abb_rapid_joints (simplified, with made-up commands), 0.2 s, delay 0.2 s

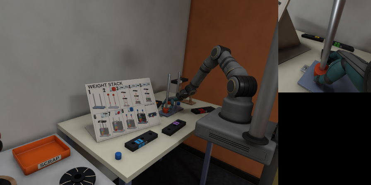R joints 43 54 16 102 81 34 -98, 513 -77 36, 3 55 -84, 100 0 3, 37, tips 14 11 105, 18 61 105, 4 61 105. Torso joints 589. Base. Camera -139 934 515, 64 -71 -30, -73 -68 5
MoveAbsJ [43.5,53.8,16.4,102.0,80.6,33.5,-98.1], v10, fine, tool0;
g_MoveTo 37.2;
Set_thumb [14.0,11.0,104.7];
Set_index [17.6,60.9,105.3];
Set_middle [3.6,60.7,105.2];
Set_torso [589.5];
Set_base [0.0,0.0,0.0];

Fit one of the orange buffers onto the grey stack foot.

MoveAbsJ [43.5,52.9,16.1,102.1,79.8,34.1,-97.0], v20, fine, tool0;
g_MoveTo 46.2;
Set_thumb [13.5,5.6,104.7];
Set_index [17.6,68.3,105.4];
Set_middle [3.6,68.5,105.2];
Set_base [0.2,0.0,0.0];
